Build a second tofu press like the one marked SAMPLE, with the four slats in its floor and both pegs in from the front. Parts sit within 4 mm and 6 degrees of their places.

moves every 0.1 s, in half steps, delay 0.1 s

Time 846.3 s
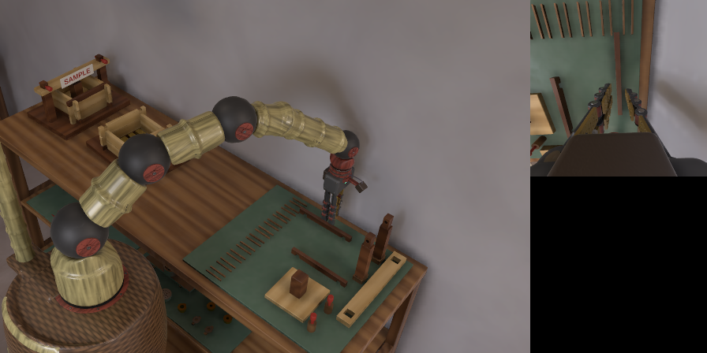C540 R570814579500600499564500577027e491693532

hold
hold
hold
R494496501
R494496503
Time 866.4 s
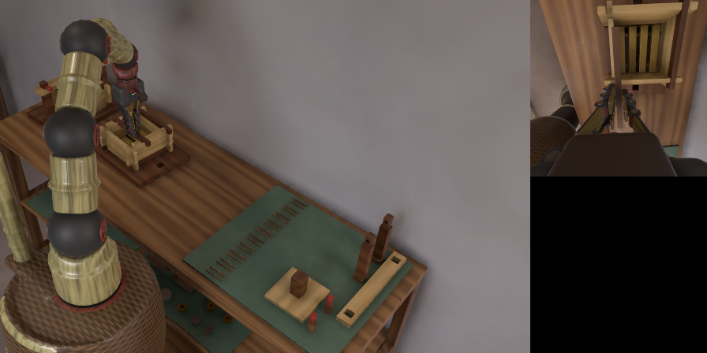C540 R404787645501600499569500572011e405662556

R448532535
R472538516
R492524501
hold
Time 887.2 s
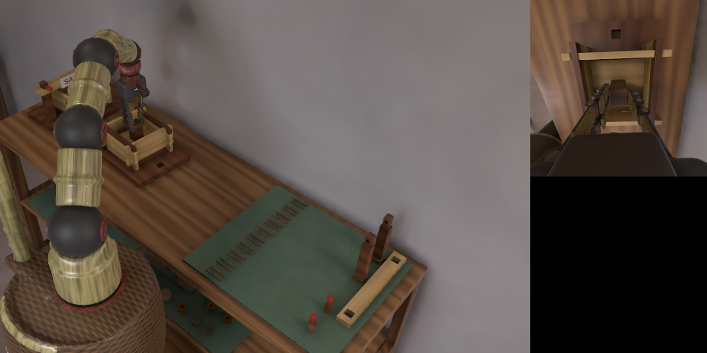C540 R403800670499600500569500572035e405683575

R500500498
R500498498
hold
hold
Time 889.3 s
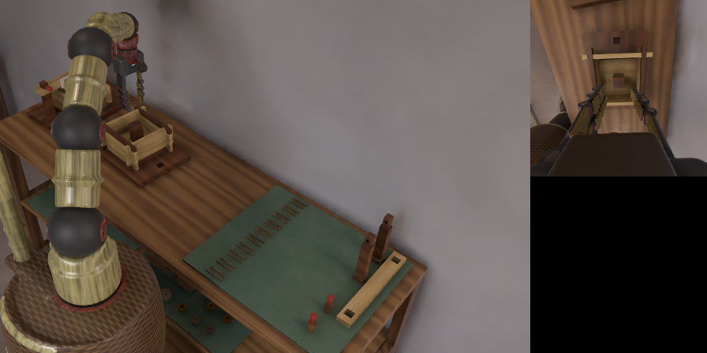C540 R403775670499600500569500572050e405673569

R499472496
hold
hold
hold
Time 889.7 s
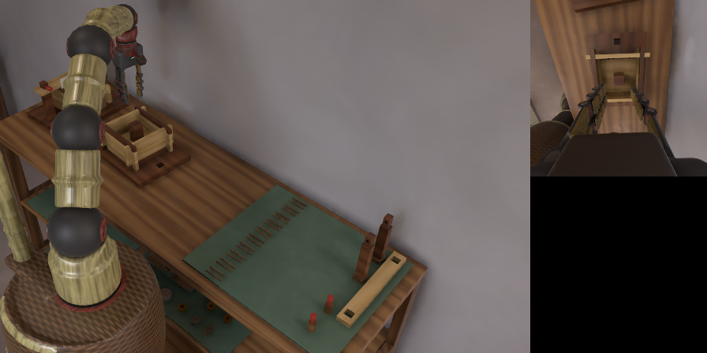C540 R403770670499600500570500572050e405671568

hold
hold
R501494494
hold
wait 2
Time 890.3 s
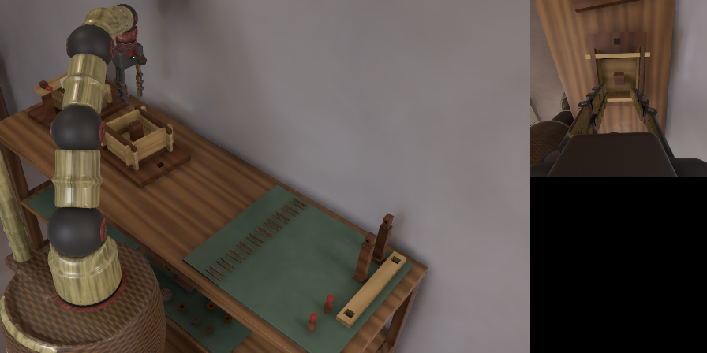C540 R403770670499600500570500572050e405670568

B500501500
B501508500
B503515501
B503515501
hold
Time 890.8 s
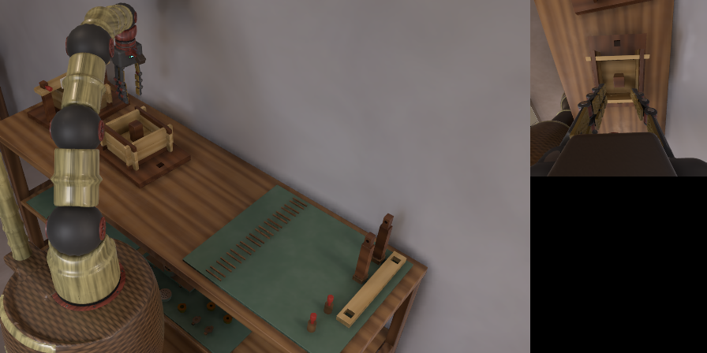C540 R401769672499600500569500572050e403671571

hold
hold
hold
hold
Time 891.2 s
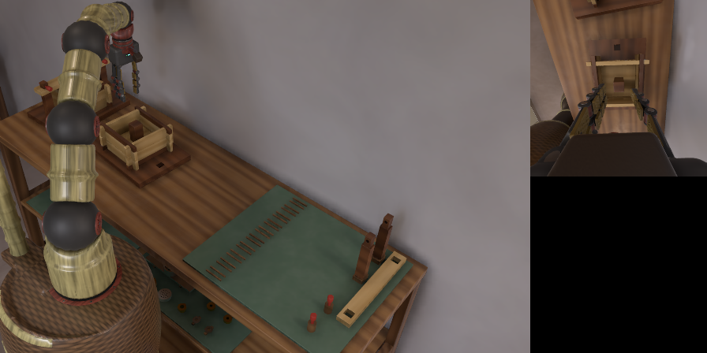C540 R399769674499600500569500572050e402670571

hold
hold
hold
hold
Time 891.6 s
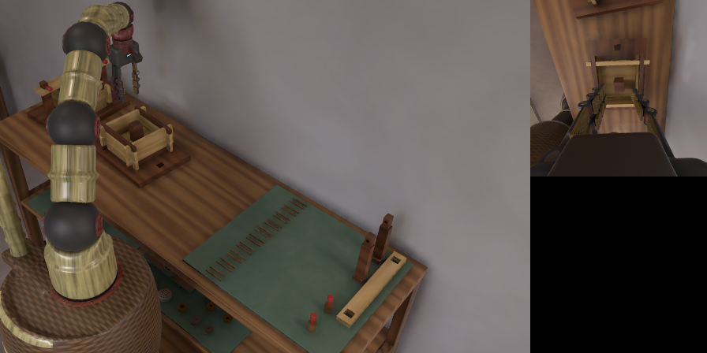C540 R399770674499600500569501572050e401671572

hold
R525498477500500500493
R553498457
R577496440
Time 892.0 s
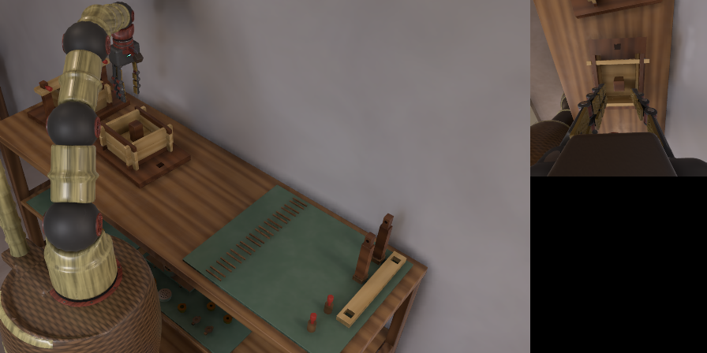C540 R401770672499600500569501572050e402669571

R588494430
R591496426
R590496428500498498500
R590498430
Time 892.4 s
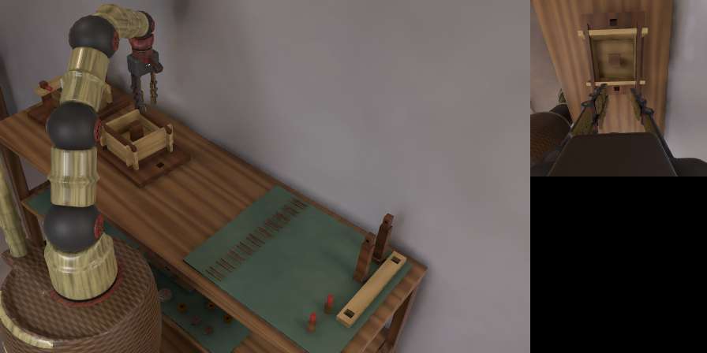C540 R419770659499600501569500572043e410660561

R592498428
R592496428
R592496428
R591496426
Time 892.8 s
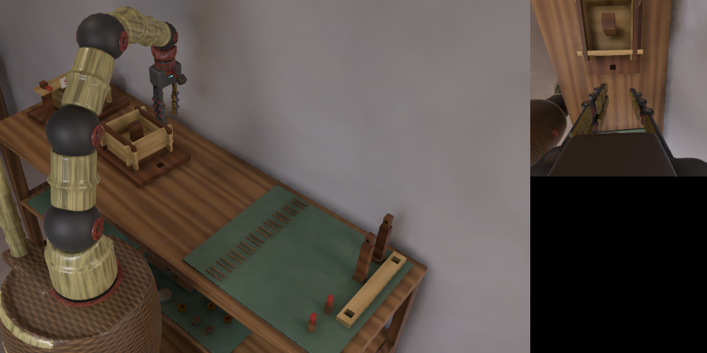C540 R438770644499600501569500573043e418654551

R592496428498498498500
R590498428
R590498428
R592498428
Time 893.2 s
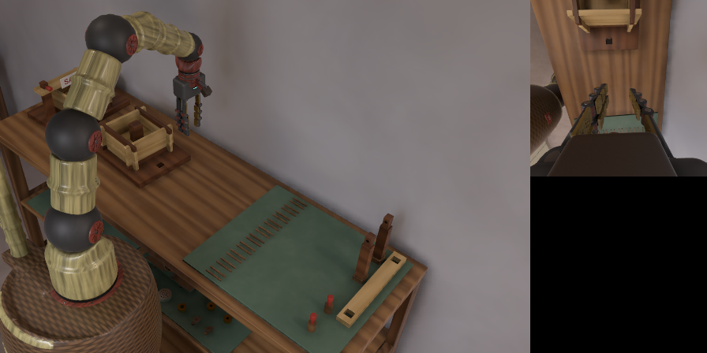C540 R458770629499600501568500573043e425650542

R592496428
R592496428
R592498428
R592498428500498498500
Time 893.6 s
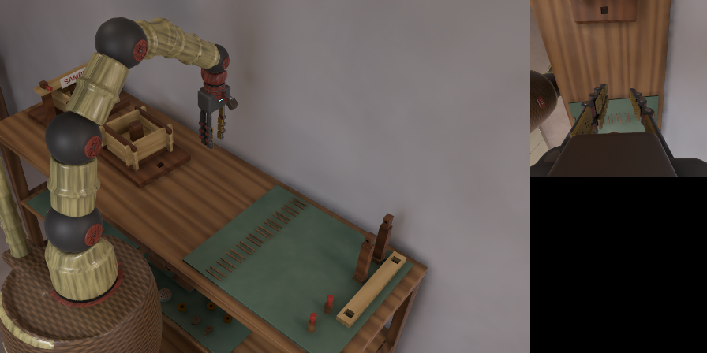C540 R478770614499600500568500573043e432649535

R592498428
R592498428
R592498428
R592498428
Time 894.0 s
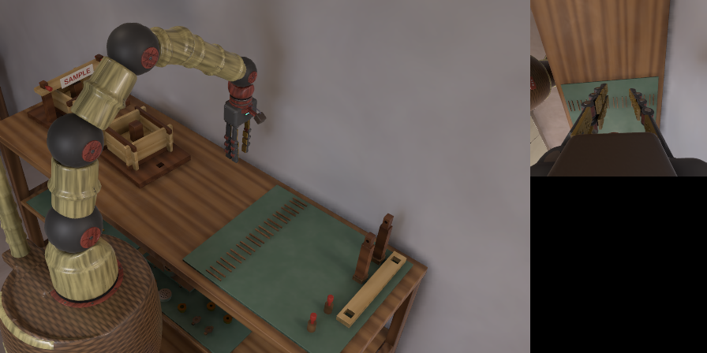C540 R497771599499600501567500574043e439648529

R592498428
R590498428
R590498428498498498500
R592498430
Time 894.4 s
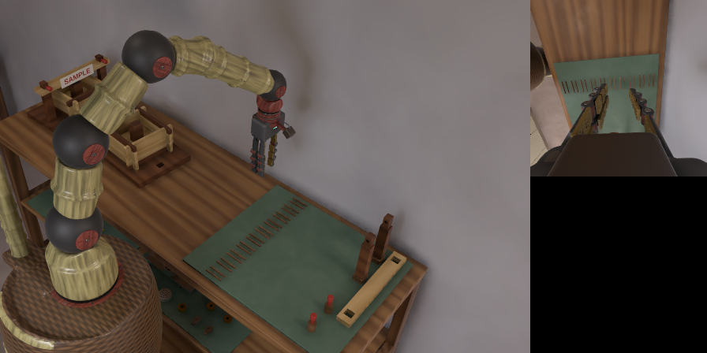C540 R517771584499600501567500574043e448650524

R592498430
R590498430500500498500
R590498428
R590496428
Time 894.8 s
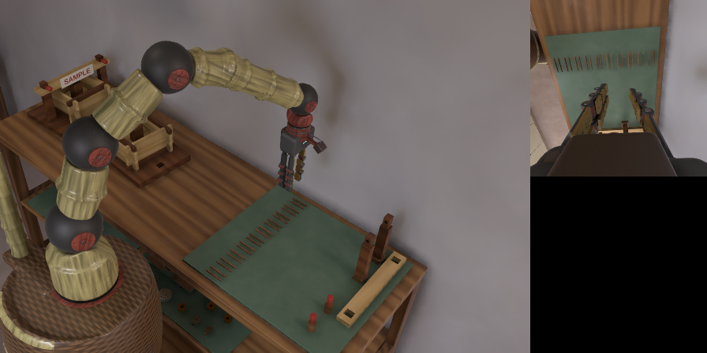C540 R537771569499600500567501575043e458653520

R590496430
R588498430
R588500430500498498500
R588498430
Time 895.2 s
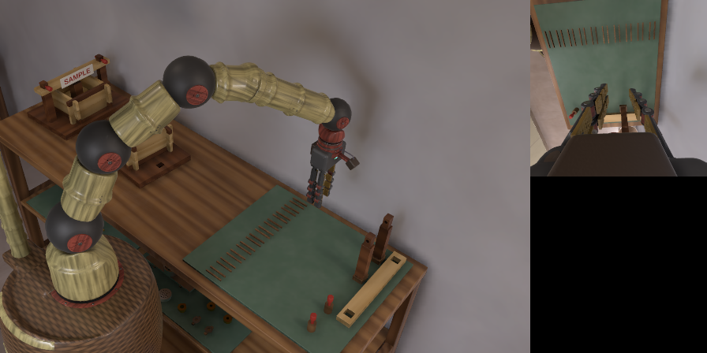C540 R557771553499600500566501575043e469659515

R586498431
R584496433
R583496435
R570496445
